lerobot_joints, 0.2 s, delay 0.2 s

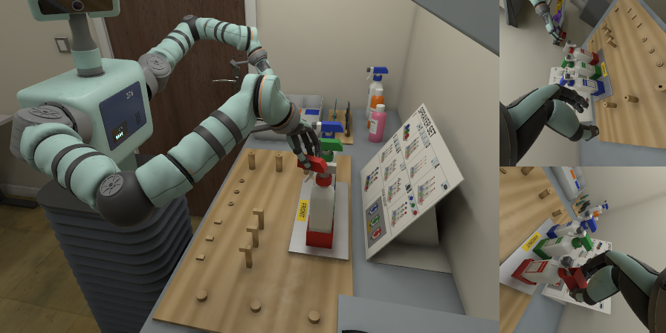R joints 75 44 -42 87 96 -85 -3, 594 -102 280, 39 -15 -91, 32 95 -1, 18, tips 12 23 104, 20 53 105, 5 54 105. L joints 58 107 -49 123 117 -52 -12, 428 335 271, 28 20 -94, -57 82 0, 36, tips 13 -15 105, 20 -64 106, 5 -63 105. Torso joints 317. Base. Camera 635 -724 647, -24 82 -52, 97 24 -5
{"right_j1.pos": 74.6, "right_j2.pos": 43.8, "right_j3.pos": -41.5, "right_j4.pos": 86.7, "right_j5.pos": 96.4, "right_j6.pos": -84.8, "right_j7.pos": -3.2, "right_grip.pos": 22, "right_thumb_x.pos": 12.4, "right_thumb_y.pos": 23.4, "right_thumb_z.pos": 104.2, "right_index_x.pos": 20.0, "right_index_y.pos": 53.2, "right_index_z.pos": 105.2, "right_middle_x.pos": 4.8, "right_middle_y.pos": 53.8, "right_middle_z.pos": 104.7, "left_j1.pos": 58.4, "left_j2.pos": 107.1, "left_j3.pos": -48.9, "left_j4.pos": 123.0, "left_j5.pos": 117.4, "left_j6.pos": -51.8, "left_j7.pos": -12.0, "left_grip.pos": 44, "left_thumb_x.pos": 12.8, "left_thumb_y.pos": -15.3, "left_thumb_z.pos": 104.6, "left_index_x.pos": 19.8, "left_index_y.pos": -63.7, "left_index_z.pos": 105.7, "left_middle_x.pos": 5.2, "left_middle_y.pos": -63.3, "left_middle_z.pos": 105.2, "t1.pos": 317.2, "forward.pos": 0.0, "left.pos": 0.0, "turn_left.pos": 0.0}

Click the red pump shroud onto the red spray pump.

{"right_j1.pos": 79.6, "right_j2.pos": 33.6, "right_j3.pos": -38.1, "right_j4.pos": 65.4, "right_j5.pos": 109.0, "right_j6.pos": -87.6, "right_j7.pos": -33.2, "right_grip.pos": 3, "right_thumb_x.pos": 14.5, "right_thumb_y.pos": 36.6, "right_thumb_z.pos": 100.4, "right_index_x.pos": 18.9, "right_index_y.pos": 45.5, "right_index_z.pos": 102.8, "right_middle_x.pos": 5.3, "right_middle_y.pos": 48.2, "right_middle_z.pos": 102.1, "left_j1.pos": 58.4, "left_j2.pos": 107.2, "left_j3.pos": -48.9, "left_j4.pos": 123.2, "left_j5.pos": 117.4, "left_j6.pos": -51.7, "left_j7.pos": -12.0, "left_grip.pos": 45, "left_thumb_x.pos": 12.9, "left_thumb_y.pos": -15.4, "left_thumb_z.pos": 104.6, "left_index_x.pos": 19.8, "left_index_y.pos": -63.8, "left_index_z.pos": 105.7, "left_middle_x.pos": 5.2, "left_middle_y.pos": -63.4, "left_middle_z.pos": 105.1, "t1.pos": 317.1, "forward.pos": -0.1, "left.pos": 0.1, "turn_left.pos": 0.0}
